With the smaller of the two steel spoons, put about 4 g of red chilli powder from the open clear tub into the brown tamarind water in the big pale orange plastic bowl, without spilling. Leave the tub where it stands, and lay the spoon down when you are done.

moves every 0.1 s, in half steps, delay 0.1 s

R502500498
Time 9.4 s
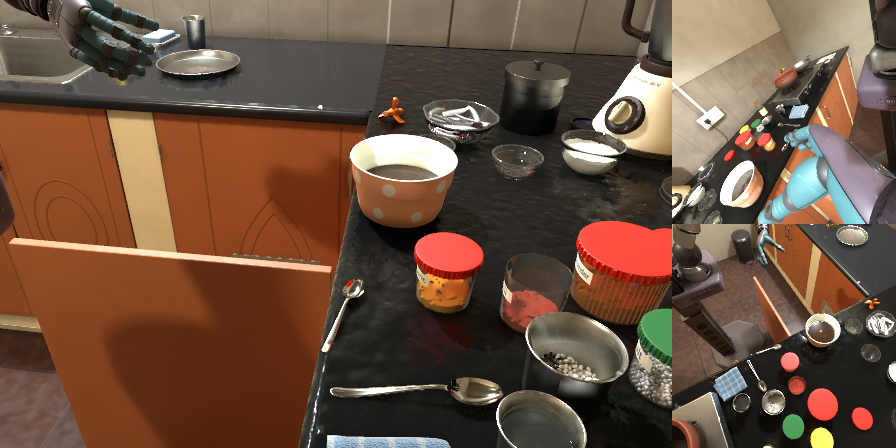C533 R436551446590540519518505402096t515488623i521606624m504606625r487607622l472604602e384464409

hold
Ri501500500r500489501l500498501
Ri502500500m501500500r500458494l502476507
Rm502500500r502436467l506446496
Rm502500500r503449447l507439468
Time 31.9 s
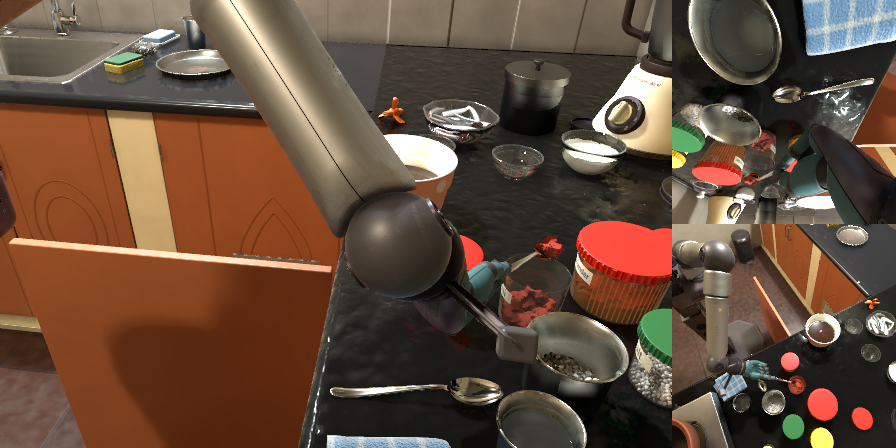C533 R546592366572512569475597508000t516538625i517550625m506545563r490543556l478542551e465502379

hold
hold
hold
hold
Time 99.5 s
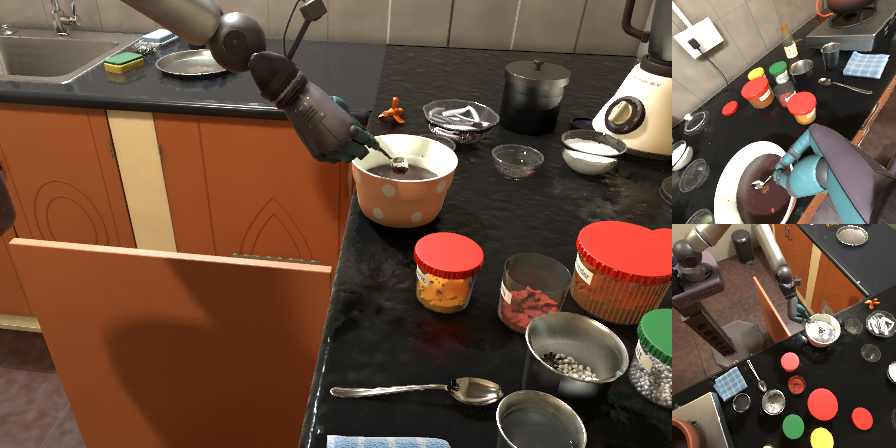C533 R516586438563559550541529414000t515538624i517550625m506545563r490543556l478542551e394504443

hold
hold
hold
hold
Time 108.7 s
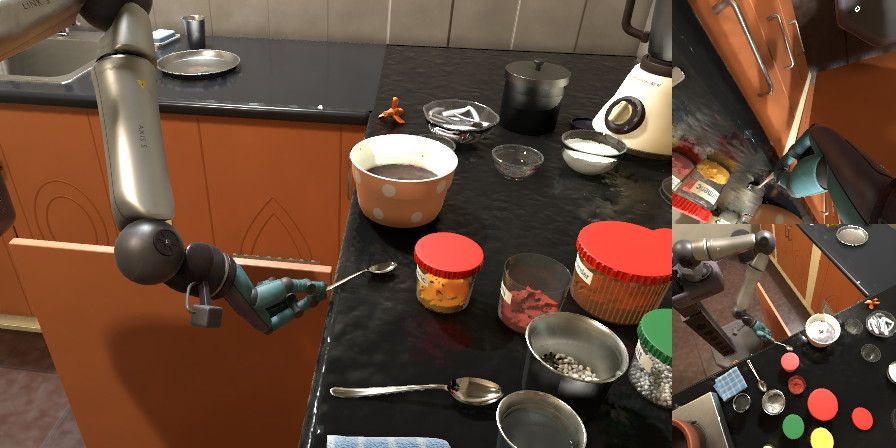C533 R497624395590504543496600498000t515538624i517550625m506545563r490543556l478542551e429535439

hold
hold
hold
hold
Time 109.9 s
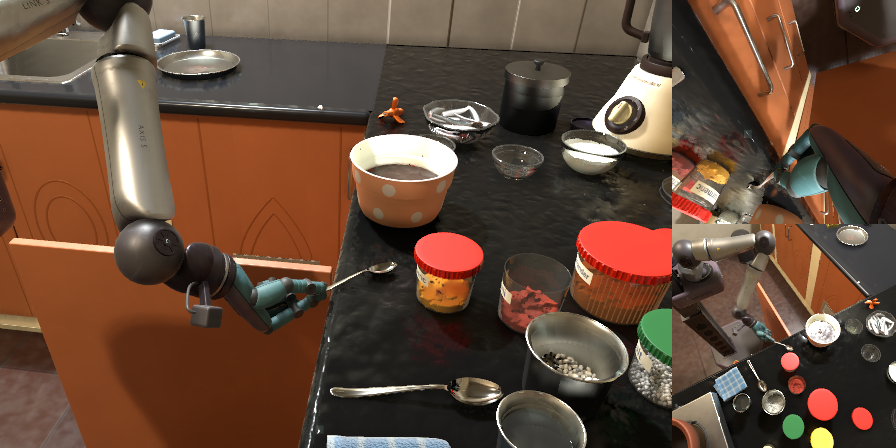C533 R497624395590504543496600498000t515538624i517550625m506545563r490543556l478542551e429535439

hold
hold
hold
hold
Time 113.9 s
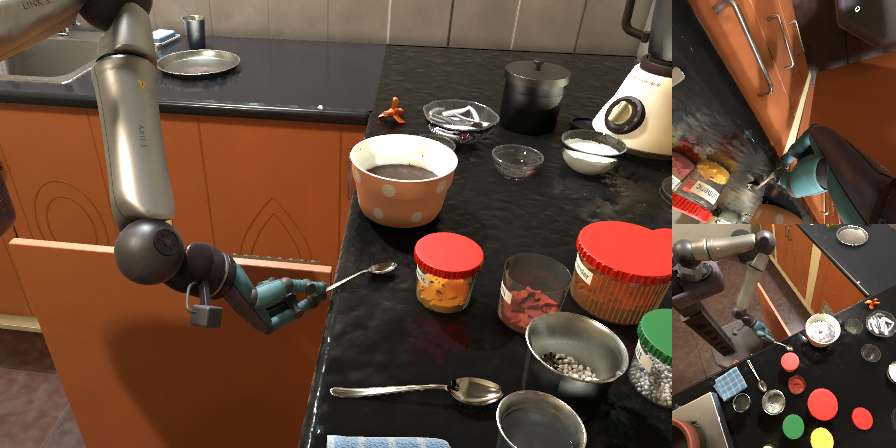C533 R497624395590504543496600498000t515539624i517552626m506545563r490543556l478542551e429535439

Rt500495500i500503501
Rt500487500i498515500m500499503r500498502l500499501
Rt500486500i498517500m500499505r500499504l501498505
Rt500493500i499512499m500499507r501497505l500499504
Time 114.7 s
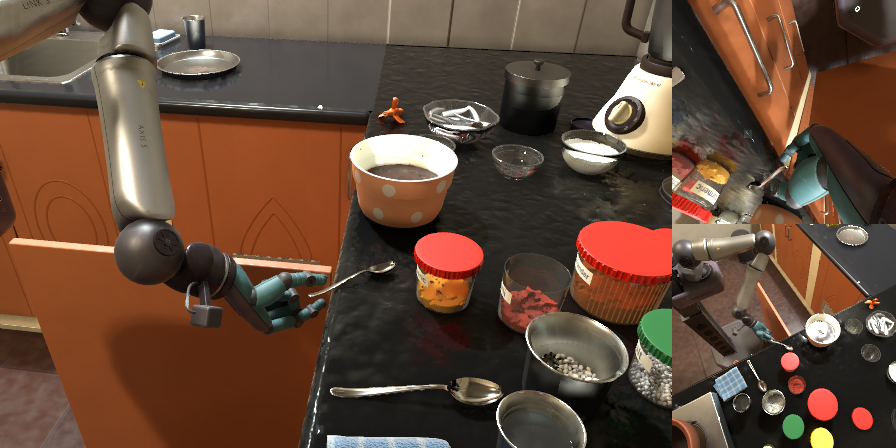C533 R497624395590504543496600498015t515526624i515567625m506543570r490540564l478540557e429535439

Rm500500502r500500502
Rm500500502
Rm500500502
Rm500500502
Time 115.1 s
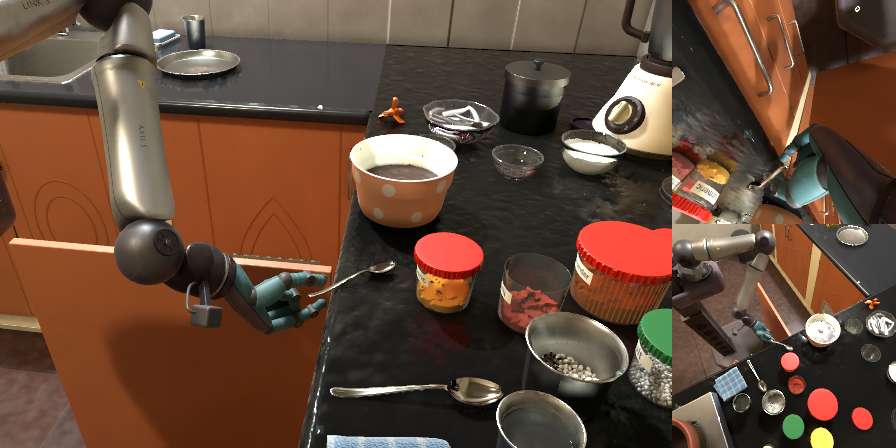C533 R497624395590504543496600498014t515526624i515568626m507543572r490540566l479539559e429535439

hold
hold
hold
hold
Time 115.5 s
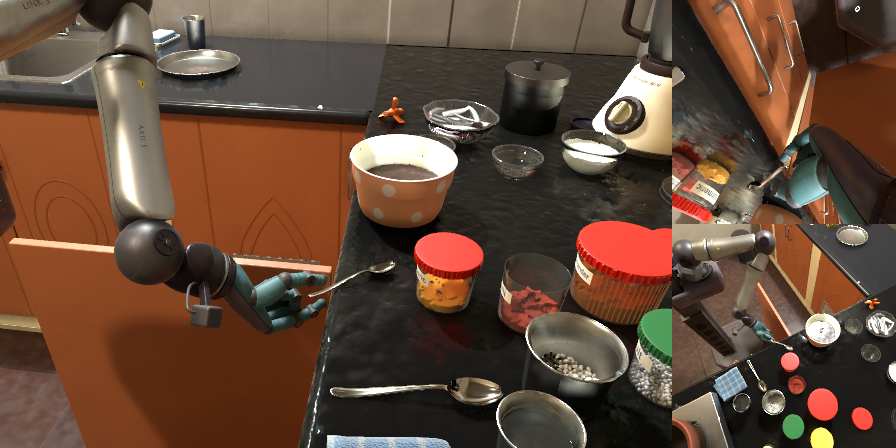C533 R497624395590504543496600498014t515526624i515567626m507543574r490540566l479539559e429535439

hold
hold
hold
hold
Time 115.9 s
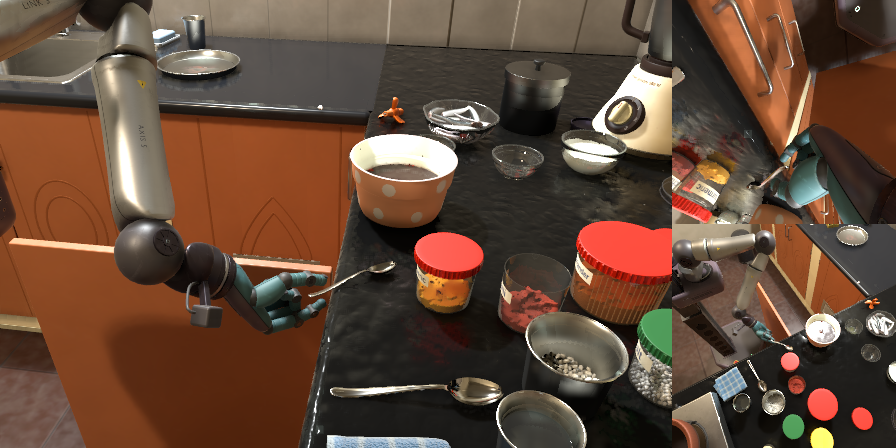C533 R497624395590504543496600498014t515526624i515567626m507543574r490540566l479539559e429535439

hold
hold
hold
hold
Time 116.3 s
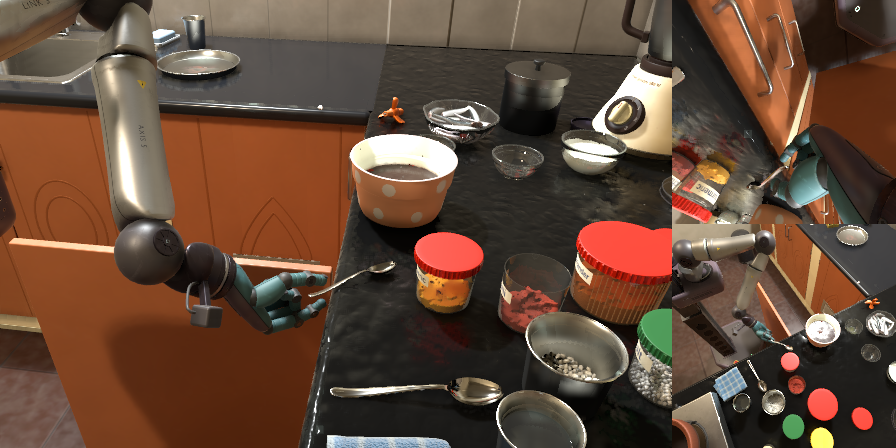C533 R497624395590504543496600498014t515526624i515567626m507543574r490540566l479539559e429535439

hold
hold
hold
hold
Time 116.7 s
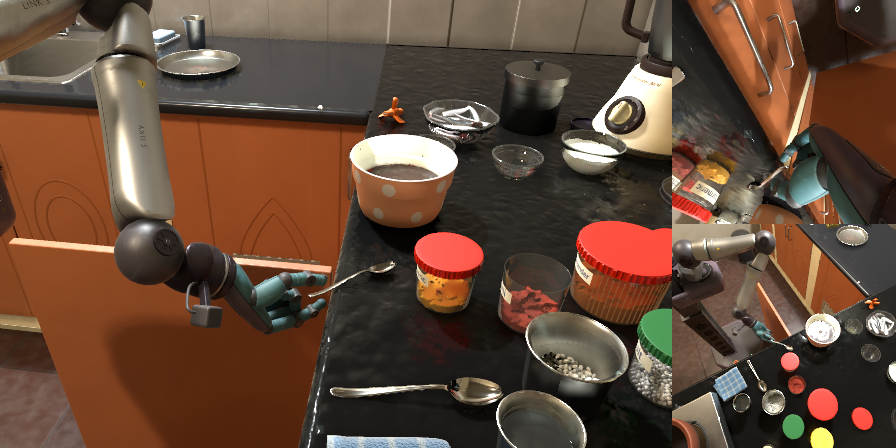C533 R497624395590504543496600498014t515526624i515567626m507543574r490540566l479539559e429535439

hold
hold
hold
hold
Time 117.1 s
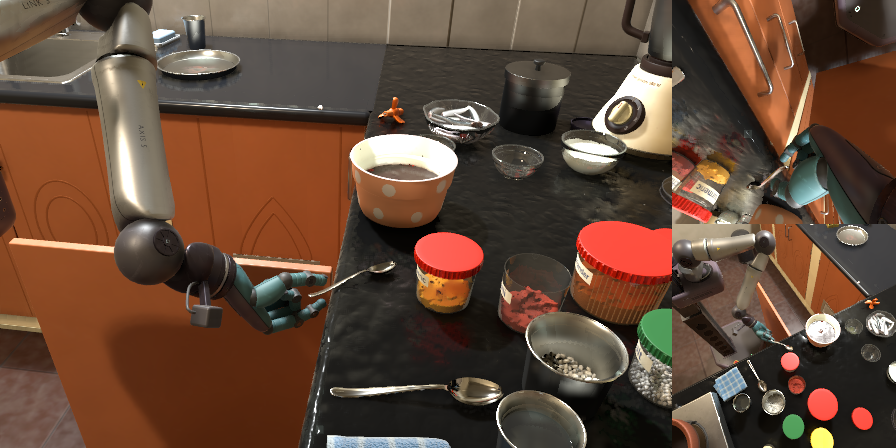C533 R497624395590504543496600498014t515526624i515567626m507543574r490540566l479539559e429535439

hold
hold
hold
hold
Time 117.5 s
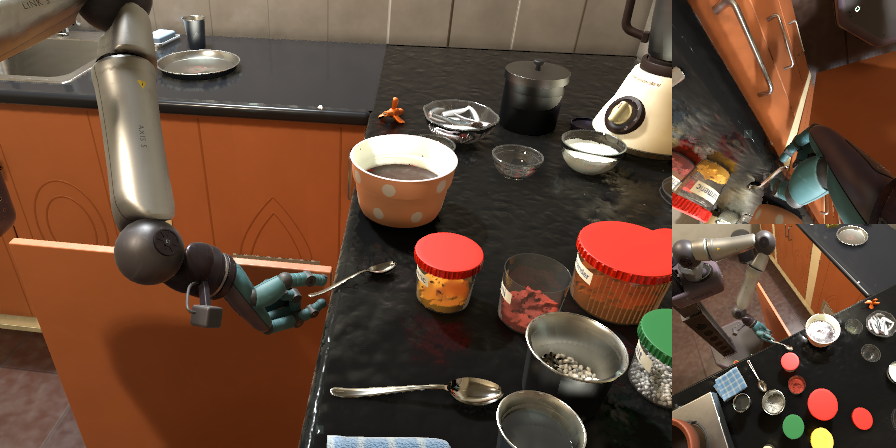C533 R497624395590504543496600498014t515526624i515567626m507543574r490540566l479539559e429535439

hold
hold
hold
hold
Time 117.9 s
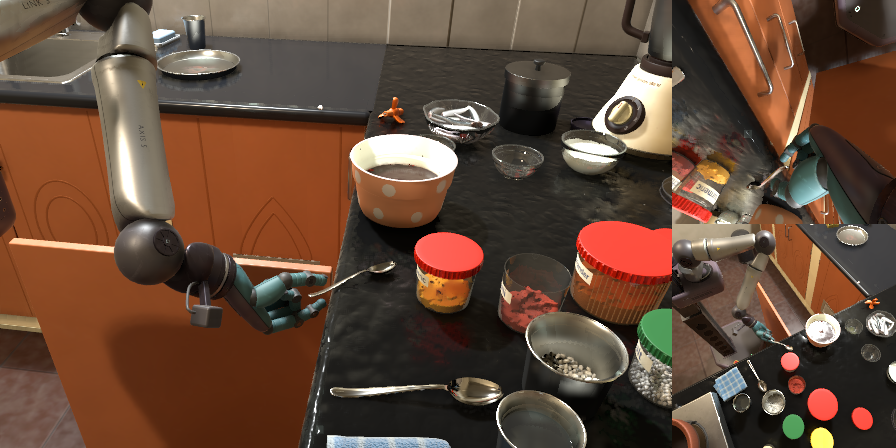C533 R497624395590504543496600498014t515526624i515567626m507543574r490540566l479539559e429535439

hold
hold
hold
hold
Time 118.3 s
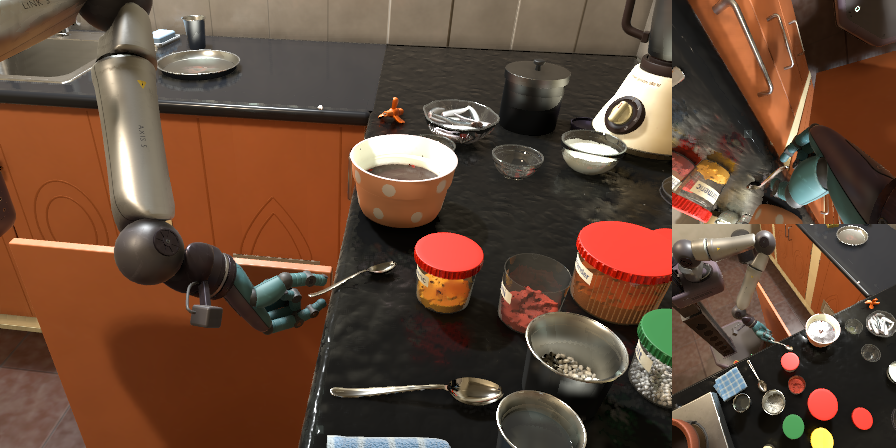C533 R497624395590504543496600498014t515526624i515567626m507543574r490540566l479539559e429535439

hold
hold
hold
hold
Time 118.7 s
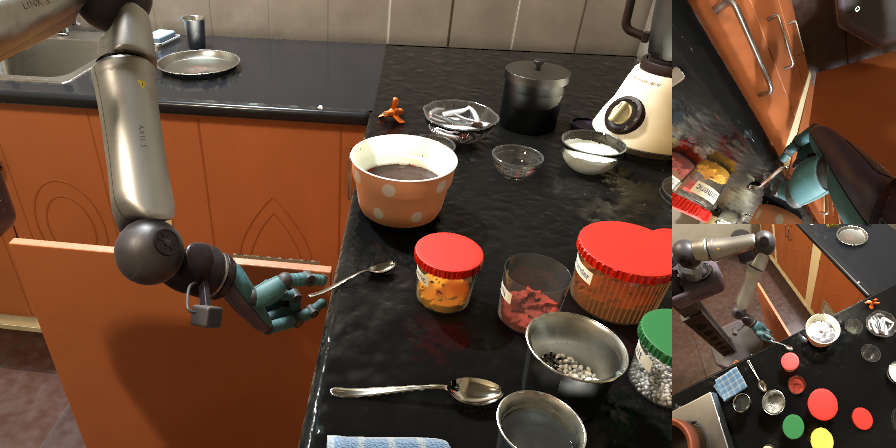C533 R497624395590504543496600498014t515526624i515567626m507543574r490540566l479539559e429535439

hold
hold
hold
hold
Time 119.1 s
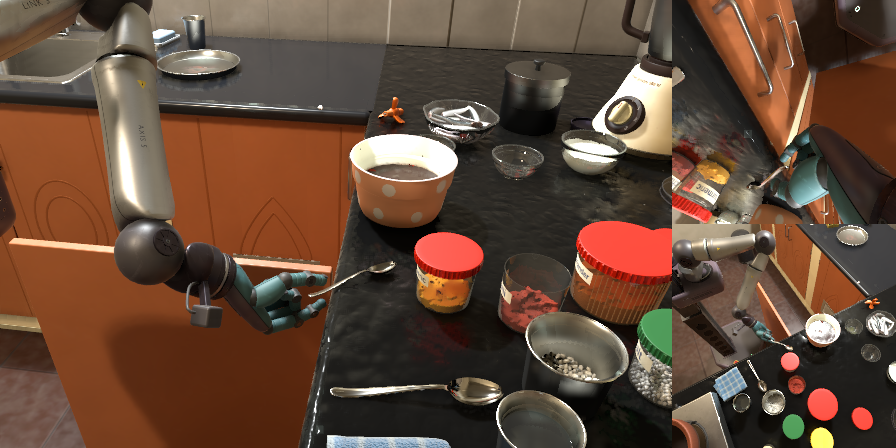C533 R497624395590504543496600498014t515526624i515567626m507543574r490540566l479539559e429535439

hold
hold
hold
hold
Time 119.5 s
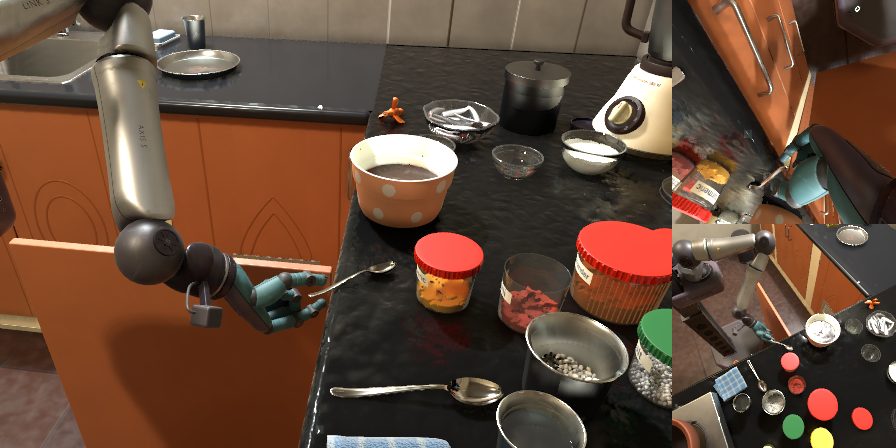C533 R497624395590504543496600498014t515526624i515567626m507543574r490540566l479539559e429535439

hold
hold
hold
hold
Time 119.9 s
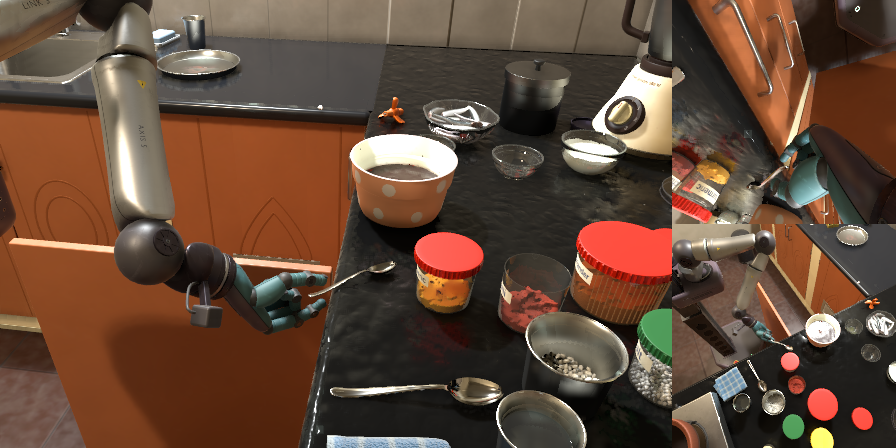C533 R497624395590504543496600498014t515526624i515567626m507543574r490540566l479539559e429535439

hold
hold
hold
hold
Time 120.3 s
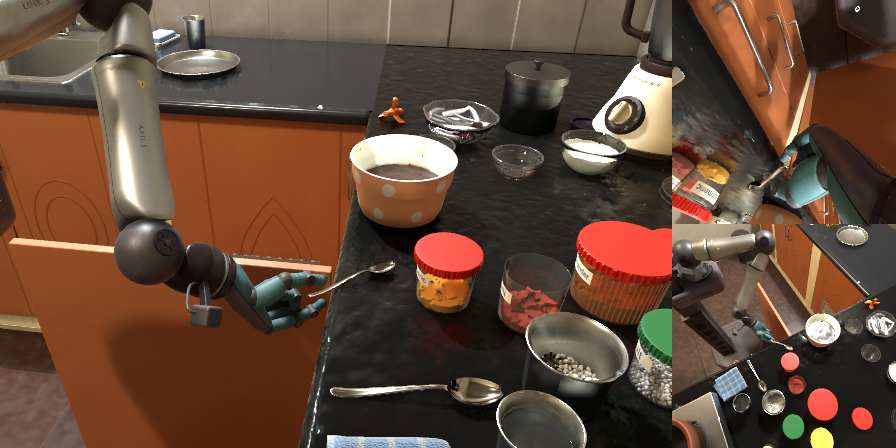C533 R497624395590504543496600498014t515526624i515567626m507543574r490540566l479539559e429535439

hold
hold
hold
hold
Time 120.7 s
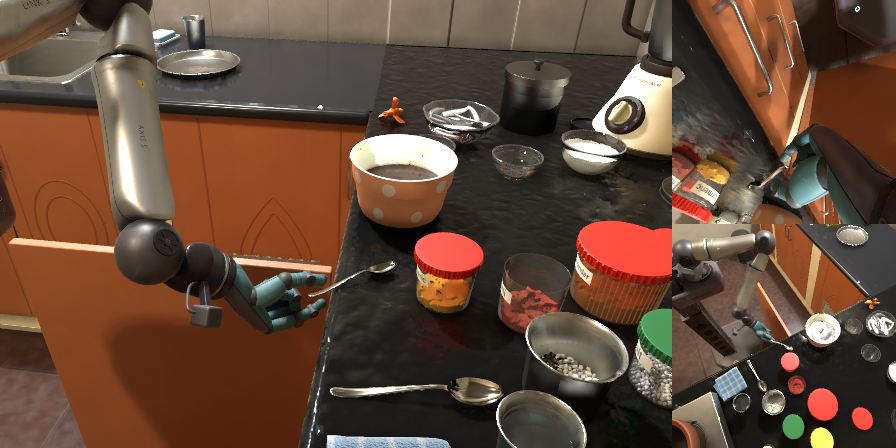C533 R497624395590504543496600498014t515526624i515567626m507543574r490540566l479539559e429535439

hold
hold
hold
hold
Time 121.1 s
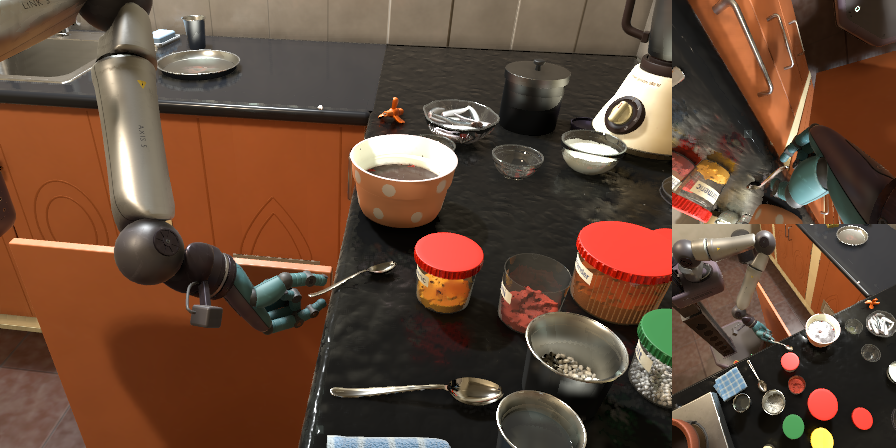C533 R497624395590504543496600498014t515526624i515567626m507543574r490540566l479539559e429535439

hold
hold
hold
hold
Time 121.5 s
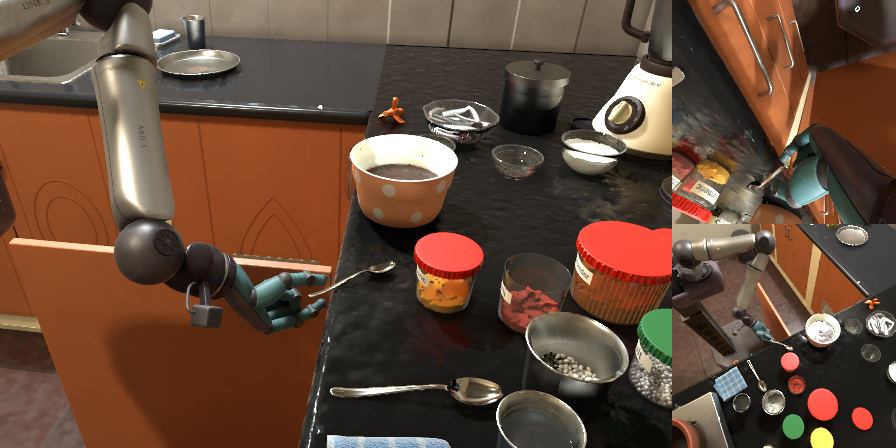C533 R497624395590504543496600498014t515526624i515567626m507543574r490540566l479539559e429535439

hold
hold
R473490486497498508500
R450482475491498519500e494462500
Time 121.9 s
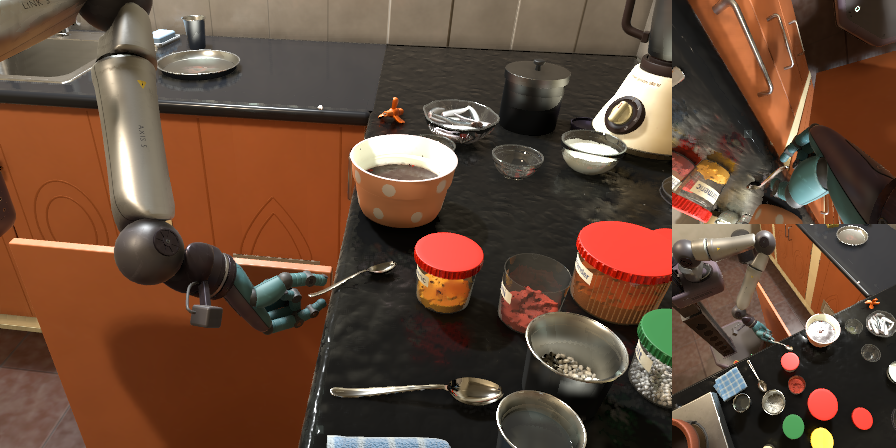C533 R496624395590504543496600498014t515526624i515567626m507543574r490540566l479539559e429535439

R454470477486498529500
R477464489484498533500
R502466502484500535500
R516474507482500535500
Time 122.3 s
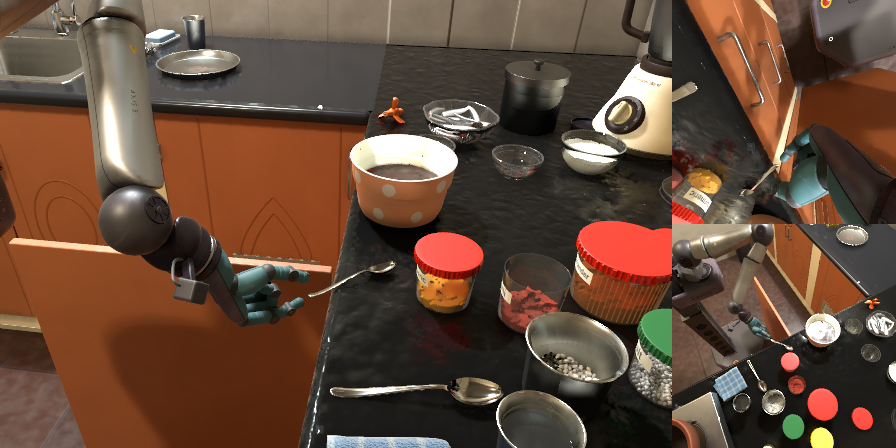C533 R490619392587523543479597490014t515526624i515567626m507543574r490540566l479539559e428525439

R531482512486500529500
R539488516487500523500
R543492517493500514500
R541494517495500510500
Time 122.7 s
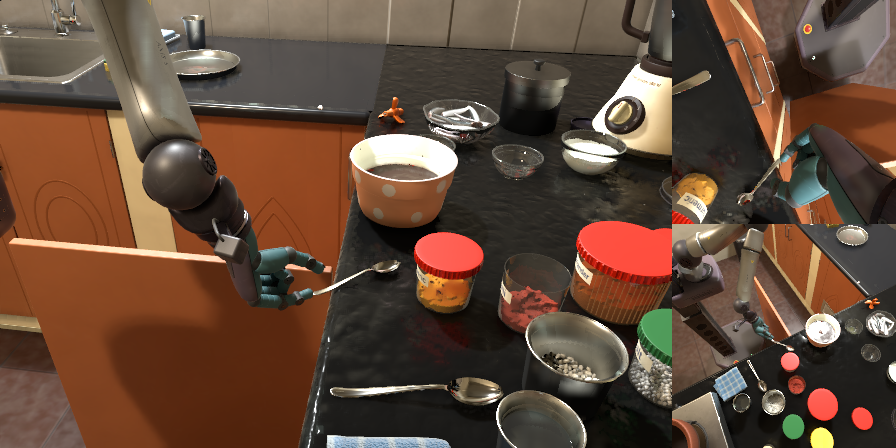C533 R495617395582541540463591482014t515526624i515567626m507543574r490540566l479539559e427510435

R539496518497500508500
R535492516497500508500
R512464505495500510500
R494438496495500510500
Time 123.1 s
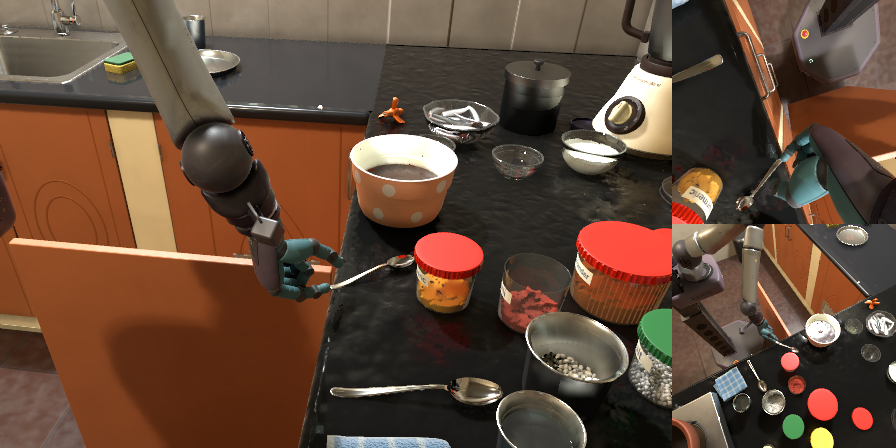C533 R501616397579547539457588480016t515526624i514571626m507543574r490540566l479539559e429505431

R485444491497500508500i501496499m500500501
hold
hold
hold
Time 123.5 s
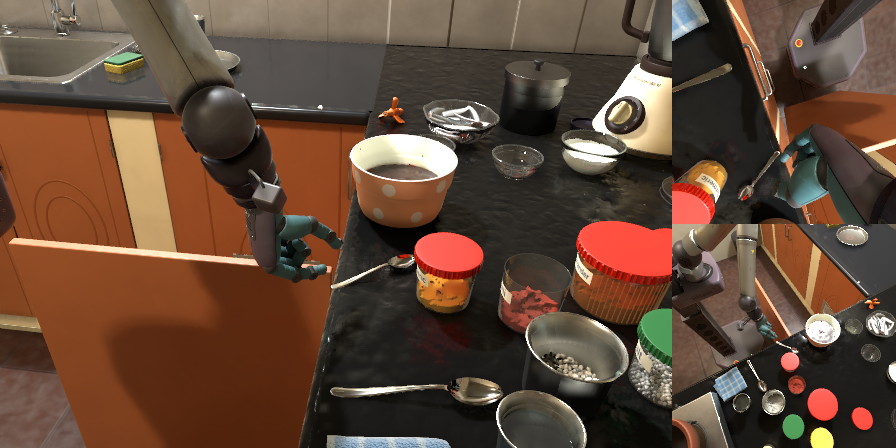C533 R499609397577551538454586478014t515526624i515567625m507543574r490540566l479539559e426495428

hold
hold
hold
hold
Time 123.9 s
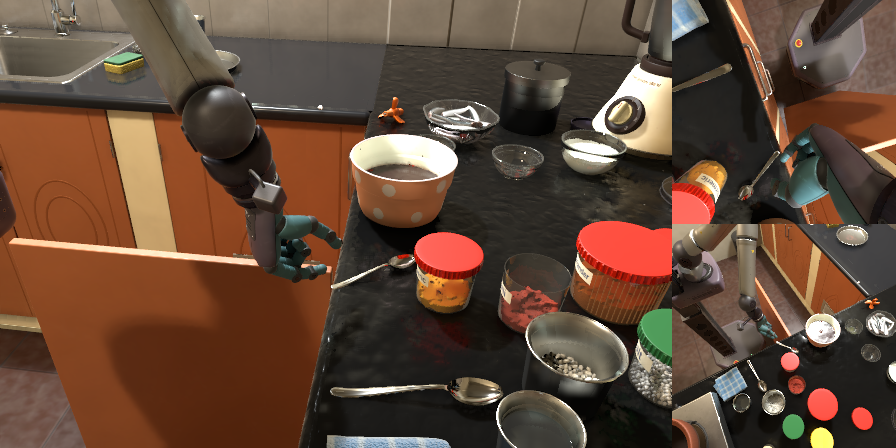C533 R499609397577551538454586478014t515526624i515567625m507543574r490540566l479539559e426495428

R498498500
hold
hold
hold
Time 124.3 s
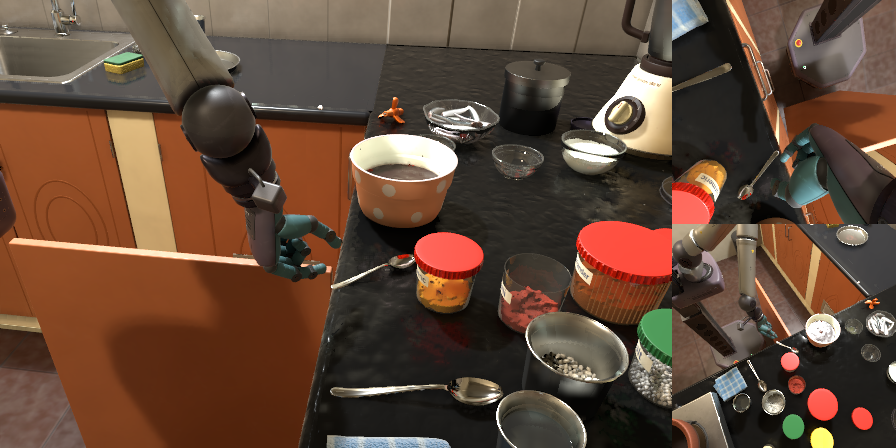C533 R499609397577551538454586478014t515526624i515567625m507543574r490540566l479539559e426495428

hold
hold
hold
hold
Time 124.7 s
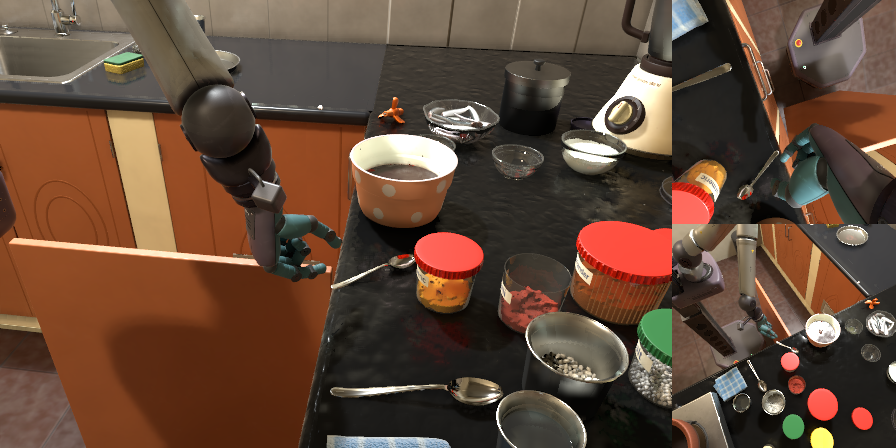C533 R499608397577551538454586478014t515526624i515567625m507543574r490540566l479539559e426495428

hold
hold
hold
R485468491498500502500t500490500i499510500
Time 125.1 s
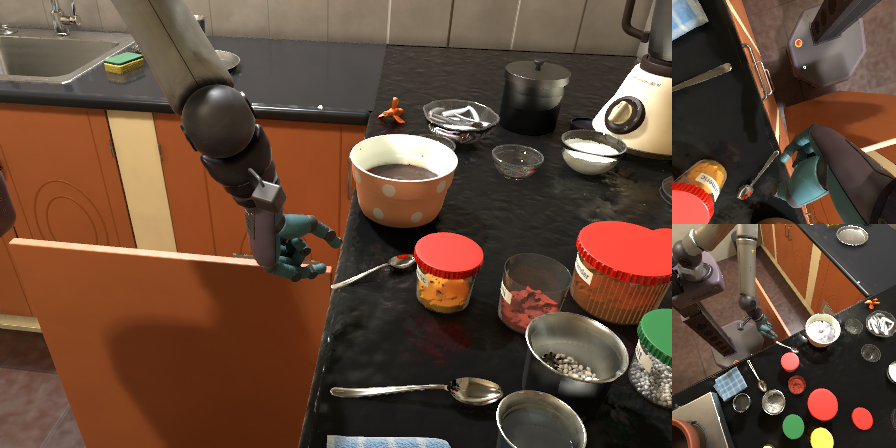C533 R499608397577551538454586478014t515526624i515567625m507543574r490540566l479539559e426495428

R471436484496500506500t500478500i499522500
R461412478497500508500t500468500i500532500
R457408479496500506500t501472499i501526499
R457408479496500504500t500482498i501517498
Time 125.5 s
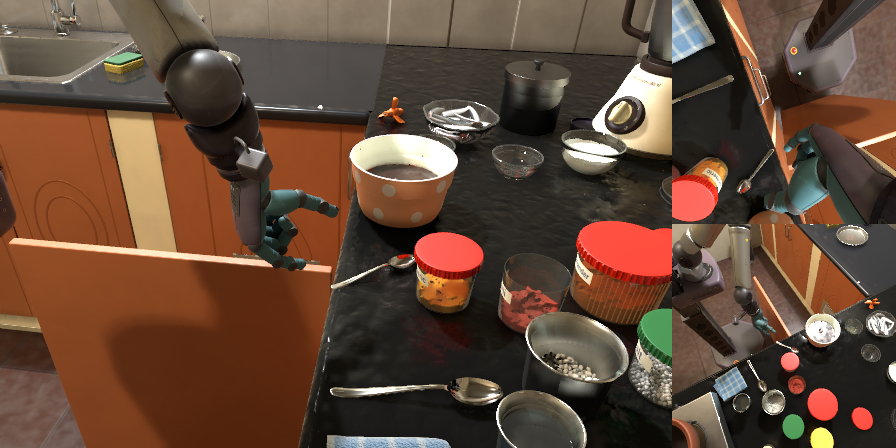C533 R494598394575555537451584476054t515500625i514595626m507543575r490540566l479539559e420486425

R457410479498500504500
R456412477
R456418477500500502500
R469444484
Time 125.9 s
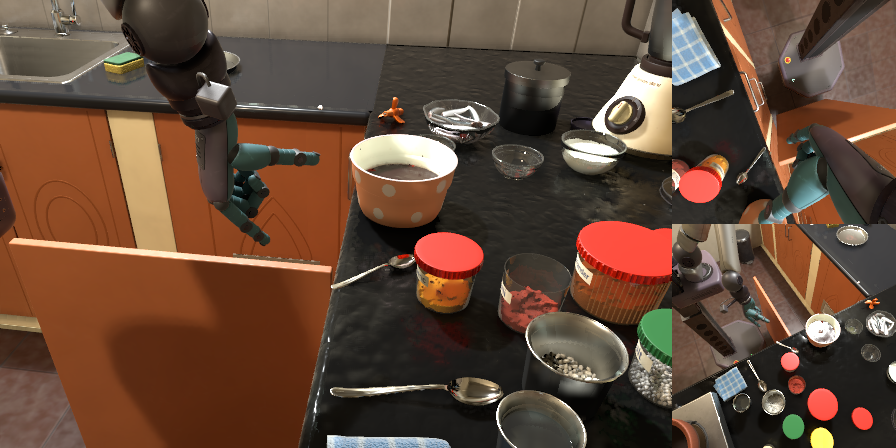C533 R486582391574557536449582475071t515488623i515605624m507543575r490540566l479539559e407473418

R483472491
hold
hold
hold
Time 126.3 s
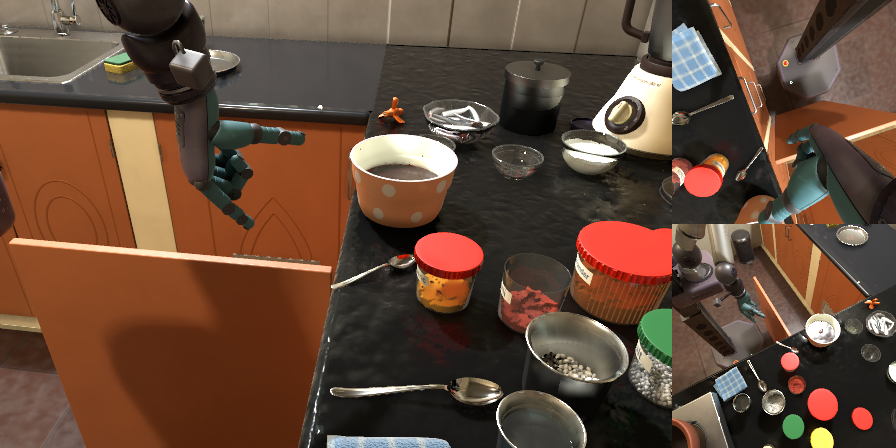C533 R483576389574557536449582475071t515488623i515605624m507543575r490540566l479539559e399468414

hold
hold
R502500498
hold
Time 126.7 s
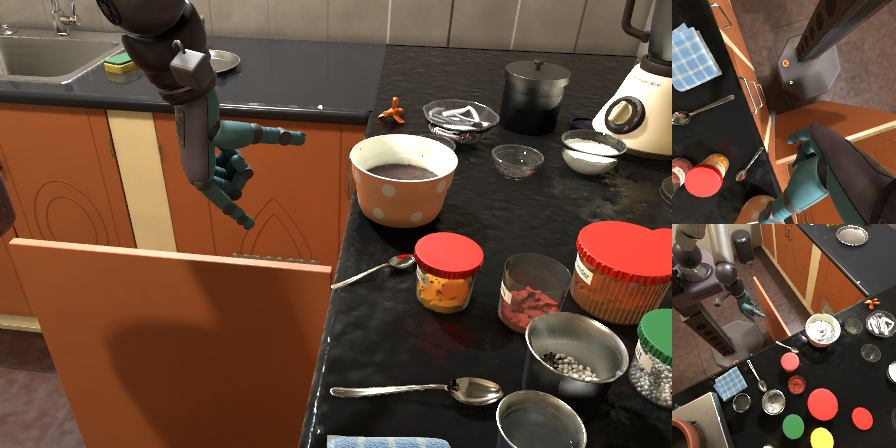C533 R483577389574557536449582475071t515488623i515605624m507543575r490540566l479539559e399468414

R502500498
hold
hold
hold
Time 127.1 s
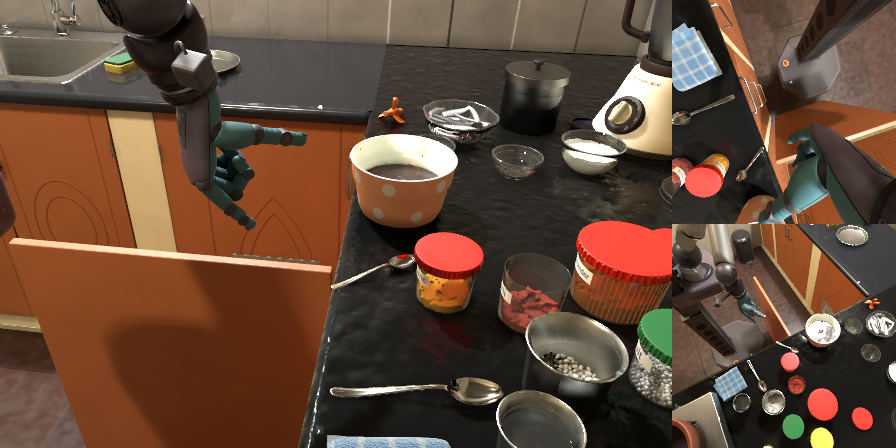C533 R484577389574557536449582475071t515488623i515605624m507543575r490540566l479539559e399469414

hold
hold
hold
hold
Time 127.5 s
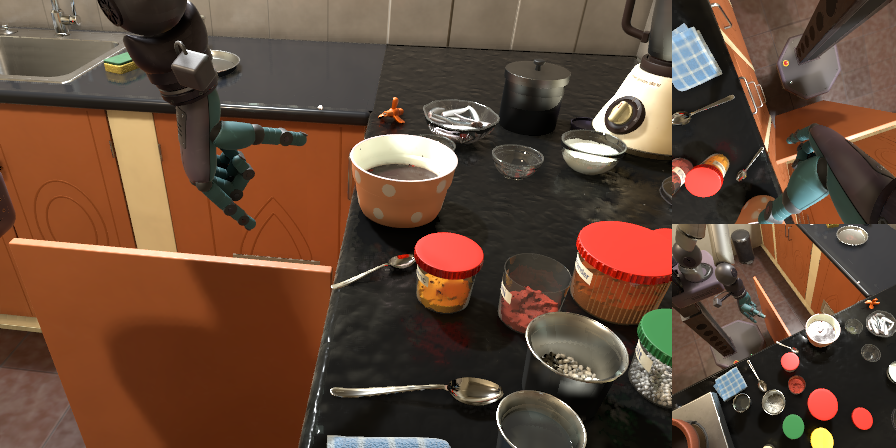C533 R484577389574557536449582475071t515488623i515605624m507543575r490540566l479539559e399469414

hold
hold
hold
hold
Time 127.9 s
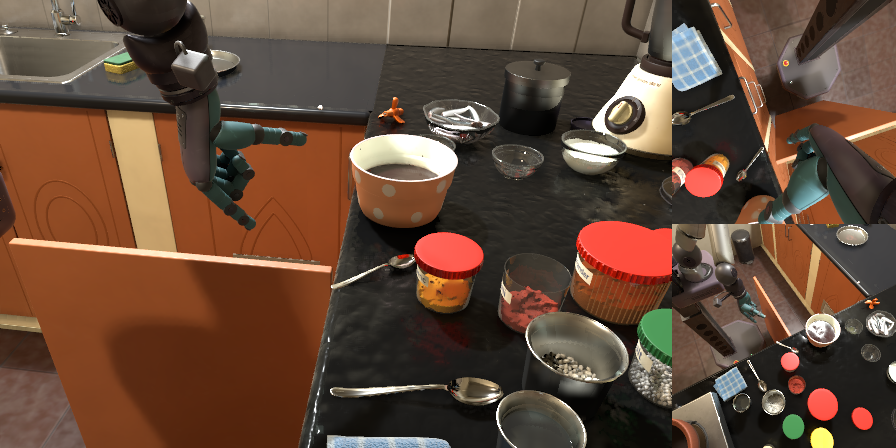C533 R484577389574557536449582475071t515488623i515605624m507543575r490540566l479539559e399469414

hold
hold
hold
hold
